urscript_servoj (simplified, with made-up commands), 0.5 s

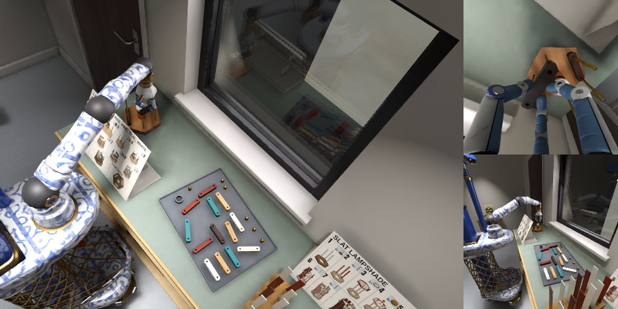R joints -9 57 24 54 -21 73 -63, 637 210 165, 0 0 -100, -4 100 0, 22, tips 0 -22 147, 14 10 145, -14 10 145. Torso joints 585. Base. Camera 61 -696 1423, 47 30 -83, 71 -69 15
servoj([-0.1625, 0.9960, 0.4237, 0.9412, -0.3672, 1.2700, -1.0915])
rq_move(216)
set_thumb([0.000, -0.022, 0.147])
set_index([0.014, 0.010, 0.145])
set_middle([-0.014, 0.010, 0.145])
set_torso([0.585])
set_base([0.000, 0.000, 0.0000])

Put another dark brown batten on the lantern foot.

servoj([-0.1625, 1.0404, 0.4110, 0.9785, -0.3778, 1.1894, -1.0822])
rq_move(243)
set_thumb([0.000, -0.015, 0.144])
set_index([0.012, 0.007, 0.143])
set_middle([-0.013, 0.007, 0.143])
